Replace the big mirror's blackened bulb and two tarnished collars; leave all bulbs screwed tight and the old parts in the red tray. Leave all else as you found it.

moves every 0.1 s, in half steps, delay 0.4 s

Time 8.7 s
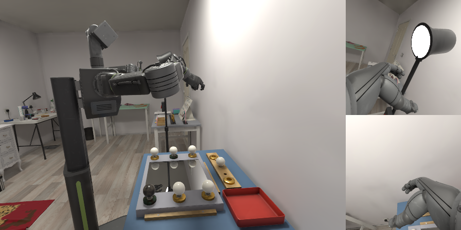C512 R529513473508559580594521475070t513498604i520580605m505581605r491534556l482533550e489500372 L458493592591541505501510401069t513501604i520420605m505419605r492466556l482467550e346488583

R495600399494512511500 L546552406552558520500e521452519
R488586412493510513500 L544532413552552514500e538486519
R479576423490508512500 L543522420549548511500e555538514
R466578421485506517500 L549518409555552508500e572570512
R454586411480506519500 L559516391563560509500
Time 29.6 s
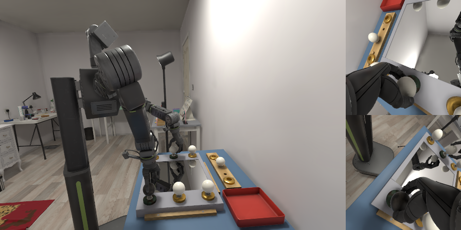C512 R471605392509588453496548588043t512512604i520568606m505568605r492536547l482535543e465491355 L496605485456587520416452524043t512488604i520433605m505433605r492464547l482465543e442539534

R497500489500356500500 L493498507500358500500e517464500
R499500487500356500500 L490498507503358500500e516464499
R500500489500358500500t503517497m500489497 L490498504501358501500e511474497
R502500490499360499500 L489498503501362501500e509480497
R503500492499376499500 L489498500500378500500e506490497
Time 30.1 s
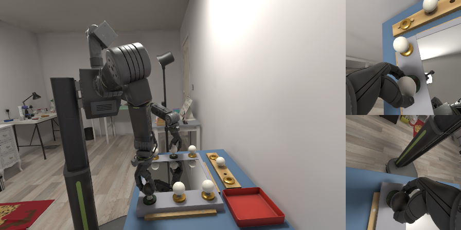C512 R471604391547588489419548533043t510512604i520567606m505568605r492536547l482535543e473488360 L495605486463587468443452434043t512488605i520433605m505432605r492464547l482465543e445533535

R504500493499398499500t503514498i499494499m500493499 L490498498501400501500t503486498i499507499m500507499e503494497
R502500496500436500500t501505500i500498500m500498500 L493498498501434501500t501495500i500503500m500502500e502500496
R500498497500472500500t499500500i500501500m500501500 L496498501501470501500t499501500i500499500m500499500
R497498500500518500500t499500500i500502500m500502500 L499498501500518500500t499501500m500499500
R494500503500558500500t500499500i500503500m500503500 L501500501500558500500t500502500i500498500m500498500
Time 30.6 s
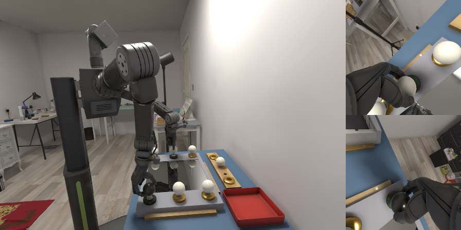C512 R471605391538587530424548456043t510511604i520566606m505567605r492536547l482535543e476487363 L495605486502587452516452414043t513488605i520432605m505432605r492464547l482465543e446530535

R493500507500598500500t501499500i500503500m500503500 L504500502500598500500t500502500i500498500m500498500
R491500508500626500500t502495500i500506500m500505500r500499501l500500501 L506498500500624500500t500507500i500495500m500495500r500501501l500500501e499506496
R493498510500640500500t502495500 L507498499500640500500t500506500m500495500r500502503l501502502e494514497
R495498513500646500500t502497500r500498505l500498504 L506498497500646500500t500504500i500498500m500498500r500501505l500501504
R495498513500648500500t502499500r500499504l500499503 L506498494500646500500r500501504l500501503e494514497
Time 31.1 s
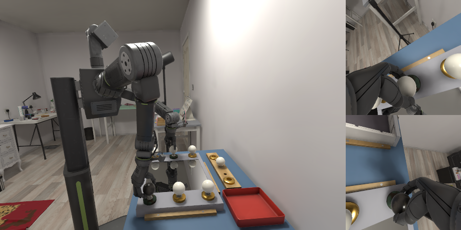C512 R472605390533588536432548445047t508509604i520568606m505569605r492536547l482535543e477486363 L495605486509588453530452417047t513490605i520430605m505430605r492464547l482465543e446529535

R498498513500648500500l501499505 L503500492499648499500e493518498
R501498510500648500500r500500502l501499503 L500500492500646500500r500500502l500500503e493518498
R503498509501648499500t501500500l501499503 L500500492499648499500r500500502e493518498
R504500507501648499500r500500502 L497498491500648500500
R504500507501648499500 L495498491499648499500r500500502e493516498
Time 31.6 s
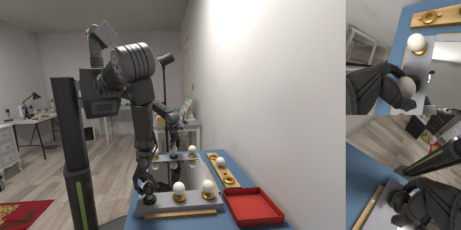C512 R472605391548587493416548526057t511504604i520574606m505574605r492534551l482534546e473488360 L496604486466588466449452429057t512496605i520426605m505426605r492466551l482467546e446530534

R507500504500648500500r500500502l500500501 L493498493499646499500l501500501e493514498
R507498502500648500500 L490498493499646499500e489524497
R507498499500648500500 L489500494500646500500e494512497
R506498497501648499500 L490498496500648500500e500500497
R506498494501648499500 L487500498500648500500e500502497
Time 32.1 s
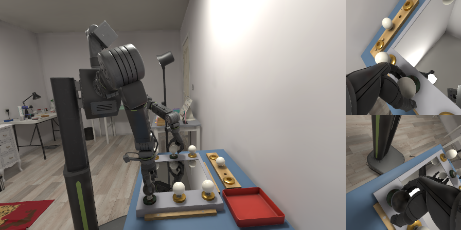C512 R472605391517587454483548586057t512504604i520574606m505574605r492534554l482533550e466490356 L496605485453587514413452512057t512496605i520426605m505426605r492466554l482467549e445533534

R506498494501648499500 L489498500500648500500e497506497
R503498492500648500500 L487500501500646500500e499504499
R500500492500648500500 L489498505500646500500e503494500
R499500490500648500500 L490498507500646500500e506486500
R497500491499648499500 L491498508500648500500e507484499
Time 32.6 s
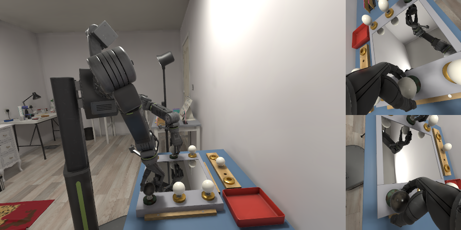C512 R472605391468588464568548556057t512504604i520574606m505574605r492534555l482533550e461493353 L495604485489587547469452582057t512496605i520426605m505426605r492466555l482467550e444536534

R495498491499648499500 L493500510500648500500e507484499
R493498493499644499500t500504500i500498499m500497500e479512492 L494498511500644500500t500499500i500502500m500503500e510484499
R492498494500628500500t500509500i500493499m500492500 L496500510500628500500t500493500i500508500m500508500e509486497
R492498497500604500500t500503500i500496500m500495500 L497498508500604500500t500489500i500511500m500511500e509486497
R493498498500566500500t500506500m500498500l500500499 L496498504500568500500t500490500i500504500m500505500
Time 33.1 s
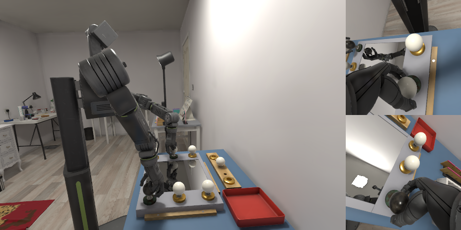C512 R472605391453587512581548466057t512504604i520574606m505574605r492534555l482533550e457494351 L495605485536587532557452567057t512496605i520426605m505426605r492466555l482467550e444535535

R496500498500534500500t501512499i500498500m500498499r500500498l500500498 Lt500501500m501500500
Rt502518498i499494500m500495499 L499498501t500495500i499503500m500503499r500500499l500500499
R499500499t502518498m500495499r500500498l501500498 Lt501488498i499508499m500507498r500500497l500500498
Rt502520497i500492499m500492499r500500498l501500498 Lt501483498i499509499m500509498
Ri500492499m500492499r500500498 Ll500500498
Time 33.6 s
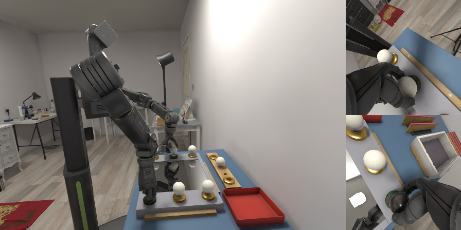C512 R472604390479588543527548416048t512508604i520569605m505568605r492534555l482533550e454496350 L495605485548587493588452500045t513490605i520433606m505433606r492466555l482467550e445532535

R499500499499482499500r500500498l500500498 L499498499500484500500t501482497i499511499m500511498r500500498l501500498
R501500501499456499500r500500498l500500498 L497498497500458500500r500500498
R503500503499420499500r500500498 L497498494500422500500i499511498r500500498l500500498
R506500506500386500500t502521496r499500498l500500498 L499498493500388500500m500511497r500500498l500500498
R504500507500364500500 L500498492500366500500e494514497
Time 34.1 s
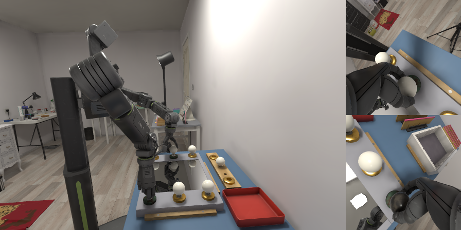C512 R472604391481587545522548415043t511510604i520566605m505566605r492534552l483533547e453496350 L495605485548587491588452496043t513489605i520433606m505433605r492466552l482467547e445532535

R503498509500354500500 L503498492500356500500r500500498l500499498
R501498510499350499500t501520497r500501499l500501499 L504498493500354500500
R498498510499350499500 L506498494499354499500
R497500511499350499500e515492505 L507496496499354499500t502481497r499499499l500499499
R494500508500350500500e514494506 L506496497499352499500
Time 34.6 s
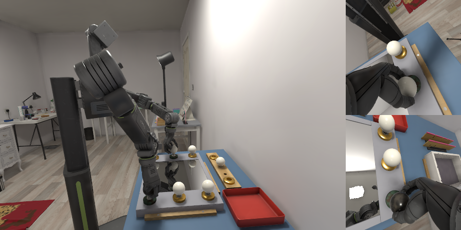C512 R472604391460587527564548440043t512511604i520566605m505566605r492534549l482533544e456495351 L495605485545587518576452544043t512489605i520434605m505434605r492466550l482467545e444534535

R491500508500350500500t499519497r500501499l500501499 L507496499499352499500
R490500507501348499500 L507498502499352499500e494510497
R487500504501350499500 L506498503499354499500r500499499
R487500501501350499500 L504496504500354500500e501500499
R487500498500350500500 L503496506500354500500e503496500
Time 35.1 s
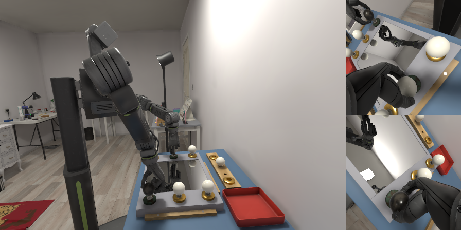C512 R472604391457587478583548528043t513511604i520567605m505567605r492535548l482534543e460493352 L495604485506587548498452588043t512489605i520434605m505434605r491466548l482465543e443537534

R486498497500350500500 L501496507500352500500e507488502
R487498495500350500500 L500494508501352499500e506486503
R487498493500350500500i499490499m500490498r500501500 L497494508501352499500e507486502
R489496491500348500500 L494492508501354499500e508482503
R492496488500348500500 L493492507501354499500e513474502
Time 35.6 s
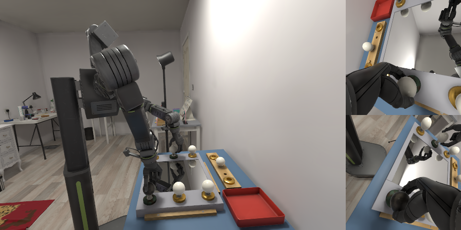C512 R472604392499588452515548587043t512512604i520568605m505568605r492535547l482535543e464491354 L496604485460587529422452540043t512489605i520434605m505434605r491465547l482465543e442538534

R493496487500350500500 L490492507500354500500e517462503
R495498489500350500500 L489492505500352500500t504482497r500499500e520458500
R497498489500350500500 L489492505500352500500e518460499
R500498492500350500500 L487494504501352501500e514470497
R502496493500362500500 L489496503501364501500e509480497
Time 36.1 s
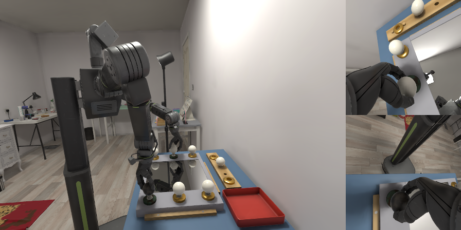C512 R471604391542587477430548553043t511513604i520568605m506569605r492536547l482535543e470488358 L496604486456588479427452451043t511489605i520433605m505433605r491465547l482465543e444535535

R502494496500382500500 L489494503501382501500e506488497
R500490497499414499500 L490492501500414500500t500481497e504492499
R499486499499450499500 L493488501500452500500e503492500
R497486500t503518497 L496486501500480500500e504492499
hold
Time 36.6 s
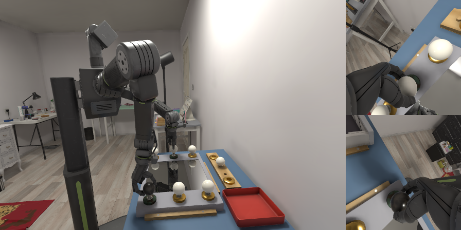C512 R471603390541587527420548464043t510512604i520568605m505568605r492536547l482535543e477485363 L495603486497588452508452413043t515489605i520434605m505434605r492464547l482465543e447528535

hold
Lt499481497
hold
hold
R503476497500508497500 L497474503503506497500e507476504
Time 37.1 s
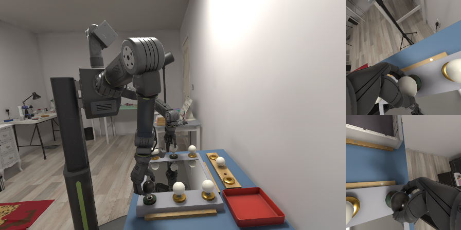C512 R471601390528588540440548436043t512512605i521568605m506568605r492536547l482535543e479482366 L495601486515588454540452422043t514489605i520434605m505434605r492464547l482465543e447526536

R514456495500522494500 L497454506509512492500e511450512
R543448487499554482500 L488450517520534478500e509446521
R570460480498584472500 L478466526532554464500e499456534
R590472475497608465500 L467482535536570451500e489470546
R594480474497618465500 L457488539534576443500e483468558
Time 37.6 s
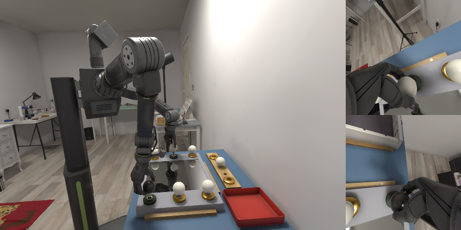C512 R472601390528587539439548437043t512512605i521568605m506568605r492536547l482535543e479482366 L495601486515588455540453421043t513489605i520434605m505434605r492464547l482465543e447526536

R591482474501620466500 L441492545527576438500e464490578
R585484476504618466500 L422494549518576435500e435520606
R577486479508616468500 L400494554506576434500e388558637
R573488483509612469500 L381494555494576433500e338576655
R567490486515608469500 L371492556487570437500e296576651
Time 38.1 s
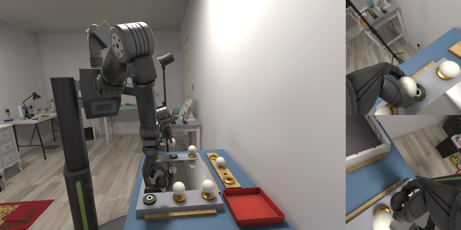C512 R487592385559580511424560477043t512512605i521568605m506568605r492536547l482535543e472474364 L491594491524591466496466406043t513489605i520434605m505434605r492464547l482465543e447516544

R565492490518604469500 L373492552483562444500e271560628
R562496493522602471500 L387494544483550456500e276540592
R564498497525600471500 L406498537487542466500e299522559
R566500500529598470500 L427500528489530477500e342512532
R569500506530596468500 L446504524493522484500e381506514
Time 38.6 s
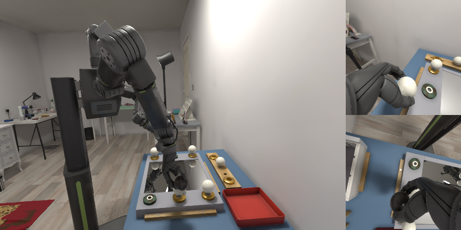C512 R505590379564566460447575539043t512512605i520568605m506568605r492536547l482535543e467480358 L472592502542576451436487424043t512489605i520434605m505434605r492464547l482465543e423525572

R572502509533594468500 L464502518495514491500e419504505
R575502512536594468500 L477502514e445504500
R576504516540594467500 L487500507497504497500
R580504517545594466500
R584506519547594466500 L496500501
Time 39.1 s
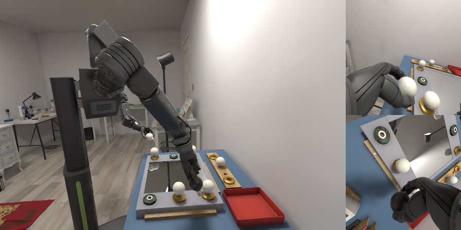C512 R518589377537565434506569572043t512512605i520568605m506568605r492536547l482535543e467489356 L454590509542560432415499447043t512489605i520434605m505434605r492464547l482465543e384531585

R589506520552594464500
R590508522556594463500
R591510523557594462500
R591514523563592462500
R591516520566592462500
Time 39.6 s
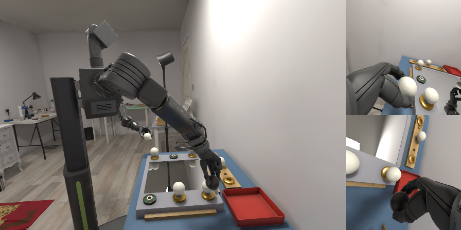C512 R534591381507580440568540562043t512512605i520568605m506568605r492536547l482535543e471498357 L451591510541558429413500450043t512489605i520434605m505434605r492464547l482465543e377531585

R589520518570592463500
R582526516573590463500
R572534512576588466500
R562540507574586468500
R548542504570576472500
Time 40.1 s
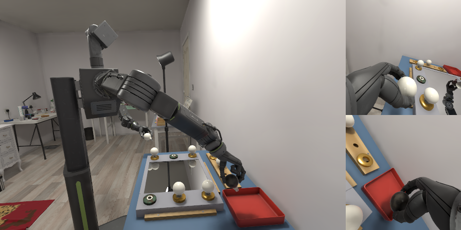C512 R553594386501597478600501509043t512512605i520568605m506568605r492536547l482535543e477508361 L451591510541558429413500450043t512489605i520434605m505434605r492464547l482465543e377531585

R537540504559566474500
R525532503546550478500
R516524502531536484500
R508516500520524486500
R503510500513514490500
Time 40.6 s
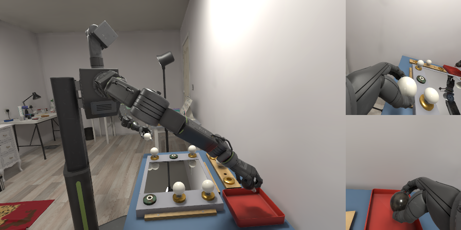C512 R570601390524594523583492445043t512512605i520568605m506568605r492536547l482535543e481520368 L451591510541558429413500450043t512489605i520434605m505434605r492464547l482465543e377531585

R500504500506508494500
hold
R499498501
hold
hold
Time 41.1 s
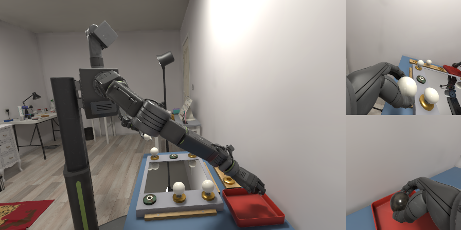C512 R575606391543583536565500424043t512512605i520568605m506568605r492536547l482535543e482529372 L451591510541558429413500450043t512489605i520434605m505434605r492464547l482465543e377531585

hold
R493516501
R489534503
R487548504
R490548504e504532524
R494542503
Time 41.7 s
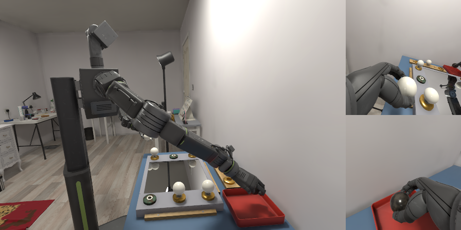C512 R575607391544582536564500423043t512512605i520568605m506568605r492536547l482535543e482530372 L451591510541558429413500450043t512489605i520434605m505434605r492464547l482465543e377531585

R496534501t500514498i498493499m500493498
R496526501t500505500i499498500m500497500
R497516500t500499500i500501500m500501500
Rt500499500i501502500
R499504501t500499500i501502500m500502500
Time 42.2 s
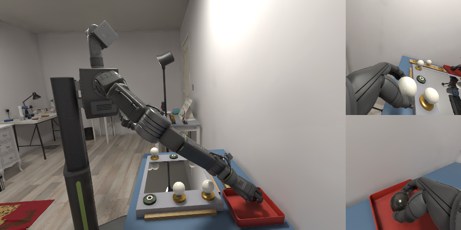C512 R574617392544582536564500423043t512512605i520568605m506568605r492536547l482535543e482536377 L451591510541558429413500450043t512489605i520434605m505434605r492464547l482465543e377531585

Rt500498500i500503500m500502500
Rt500494500i500505500m500506500r500499501l500500501
Rm500505500r500500503l501498502
Rt501496500m500503500r500498505l500499504
Rt501499500i499501500r500499503l500499503
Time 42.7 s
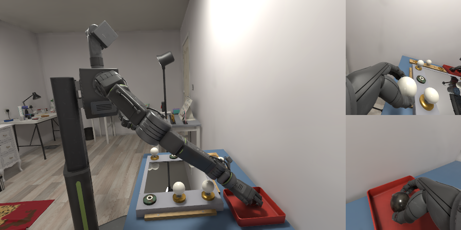C512 R574619392544582536564500423047t512510605i521570605m506570605r492536547l482535543e482538378 L451591510541558429413500450043t512489605i520434605m505434605r492464547l482465543e377531585

Ri499500500r500498503
Rr500499503l501500504
hold
hold
Rr500500501l500500501
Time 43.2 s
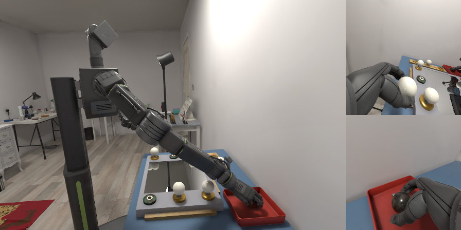C512 R574619392544582536564500423057t513504605i520574605m506575605r492535552l482533546e482538378 L451591510541558429413500450043t512489605i520434605m505434605r492464547l482465543e377531585

Rr500500501
R497494500
R497478500 Lt502481497i500509499m499510498
R497456500
R497438500
R493428501t500497500i500503500m500502500
R474418502499494501500t500496500i500504500m500504500
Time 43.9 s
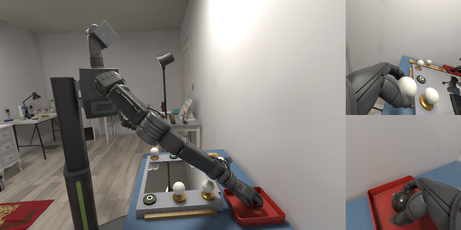C512 R574619392544582536564500423057t513504605i520574605m506575605r492534555l482533550e482538378 L451591510541558429413500450043t512489605i520434605m505434605r492464547l482465543e377531585

R449410504497488506500
R415408507494480508500
R387414509490472512500
R363430510486466514500
R348450509484462515500
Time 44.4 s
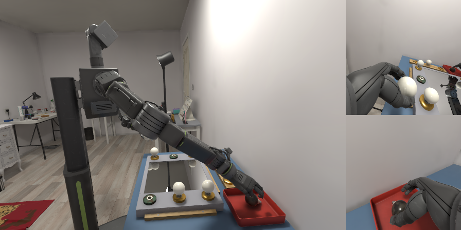C512 R573607392544582536564499423061t513502605i520577605m506576605r492534555l482533550e481529371 L451591510541558429413500450043t513489605i521434605m504434605r492464547l482465543e377531585

R340468509481458515500e465382478
R337480509481456515500e465400486
R334488509478454515500
R334492506477454514500
R334496503476452512500
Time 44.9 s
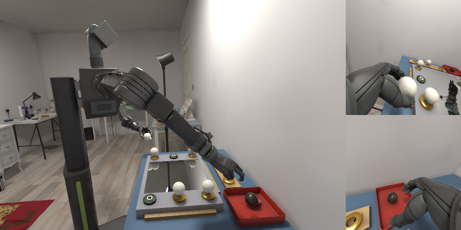C512 R546591393529589536579499439065t513501605i520578605m506578605r492534555l482533550e473498358 L451591510541558429413500450043t513489605i521434605m504434605r492464547l482465543e377531585

R334500500473448512500 Lt500481497i499510499m501510498
R335510498471446511500
R337520495469444508500
R350542491470446504500
R369564490473450504500
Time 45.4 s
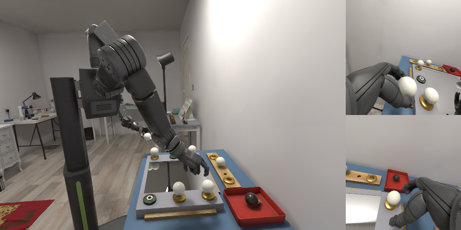C512 R512589394511596526595498468065t513500605i520578605m506578605r492534555l482533550e466482357 L451591510541558429413500450043t513489605i521434605m504434605r492464547l482465543e377531585

R397580491479462501500
R427582493484472501500
R452570496490484501500
R470554498494490500500
R482534498497494500500
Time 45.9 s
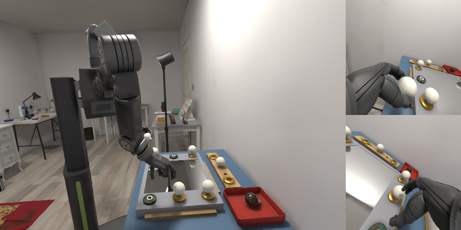C512 R483595393501600508600499502065t513500605i520578605m506578605r492534555l482533550e467484357 L451591511541558429413500450043t512489605i521434605m505434605r492464547l482465543e377531585

R489522497
R493512498
hold
hold
hold
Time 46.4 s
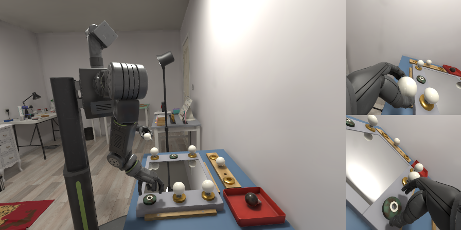C512 R472609391501600501599499516065t513500605i520578605m506578605r492534555l482533550e469500356 L451591510541558429413500450043t512489605i521434605m505434605r492464547l482465543e377531585

hold
R499502501 Lt502481497
R497508503
R497512503t500501500i500499500m500499500
R497514503t500506500i500496500m500496500r500500499l500500499
R497514500t500501500i500499500m500499500r499500500l500499500
R497514500t500506500i500496500m500496500l500500499
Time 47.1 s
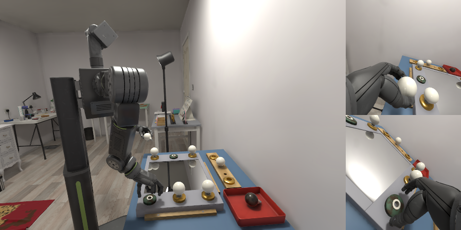C512 R472610391500600501599500516065t513500605i520578605m506578605r492534555l482533550e470502356 L451591510541558429413500450043t512489605i521434605m505434605r492464547l482465543e377531585

R499514499t500498500i500501500m500501500r500500501l500500501
R499512501
R499512501
R499512501
R499510499t500505500i500494500m500494500
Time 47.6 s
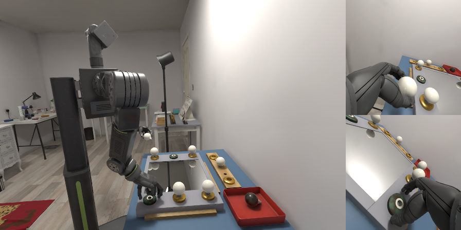C512 R472614391500600501599500516057t513505605i520575605m506575605r491533555l482533549e470506357 L451591510541558429413500450043t513489605i521434605m505434605r492464547l482465543e377531585

R497498500t500510500i500489500m500489500
Rt500511500i500494500
Ri500495500m500495500
Rt501500500i500499500
Rt500502500i500497500r500500498l500500498
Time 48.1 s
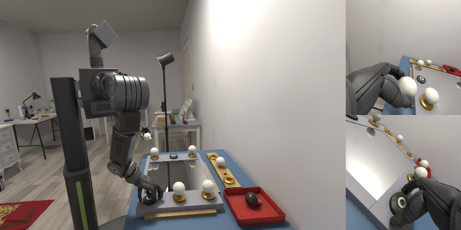C512 R472616392500600501599499516061t513502605i520575605m506576605r492534556l482533550e470508357 L451591510541558429413500450043t513489605i521434605m505434605r492464547l482465543e377531585

hold
Rt500505500i500497500m500497500r500500497
Rt500510499i499494499m499495499l501500498
R497500500500498500500t501514499i499493499m499493499r500500498
R497486500r500500498l501501498
R500466500500500500500t501514499i500492500m500492499r500500498l500500498
